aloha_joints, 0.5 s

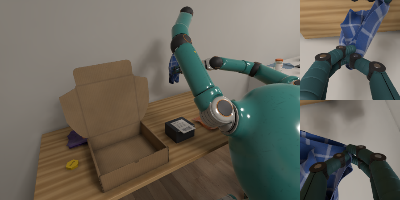R joints 121 42 -59 108 44 -42 -4, 536 196 1105, 49 86 -17, -70 50 52, 0, tips 0 -6 145, 12 1 147, -12 4 147. L joints 170 45 -110 50 -62 98 126, 618 136 1195, 37 7 -93, -5 100 6, 0, tips 0 -5 142, 12 3 144, -12 -6 146. Torso joints 324. Base. Camera -398 628 1362, 89 -25 -39, -30 -95 -9
[2.963, 0.792, -1.915, 0.876, -1.086, 1.708, 2.194, 0.00, 0.000, -0.005, 0.142, 0.012, 0.003, 0.144, -0.012, -0.006, 0.146, 2.118, 0.739, -1.026, 1.886, 0.770, -0.733, -0.064, 0.00, 0.000, -0.006, 0.145, 0.012, 0.001, 0.147, -0.012, 0.004, 0.147, 0.324, 0.000, 0.000, 0.000]

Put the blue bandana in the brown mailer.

[2.963, 0.791, -1.915, 0.874, -1.085, 1.707, 2.194, 0.00, 0.000, -0.024, 0.128, 0.012, 0.020, 0.134, -0.012, 0.013, 0.135, 2.115, 0.744, -1.027, 1.882, 0.776, -0.723, -0.071, 0.29, 0.000, -0.031, 0.146, 0.012, 0.027, 0.147, -0.012, 0.028, 0.147, 0.324, 0.000, 0.000, 0.000]
